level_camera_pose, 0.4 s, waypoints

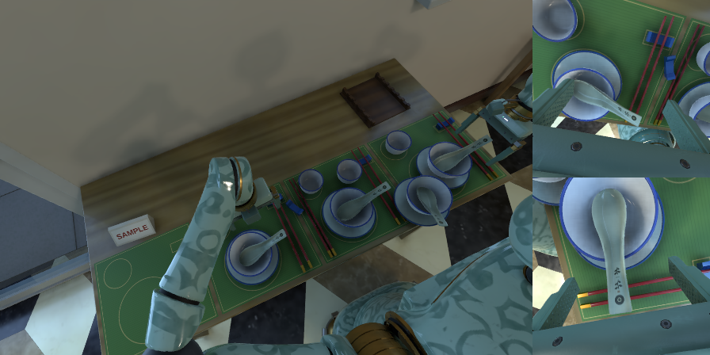R 532 704 423, -30 94 -15, -39 2 92, 110. L -85 626 212, 8 100 3, 91 -8 41, 110. Base. Camera 784, -8 89 44, 100 9 0
R633676356470594485461502592110 L479656303508600503591492541110 B500500500

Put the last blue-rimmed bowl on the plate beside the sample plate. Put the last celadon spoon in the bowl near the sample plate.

R638664366479597489461502592110
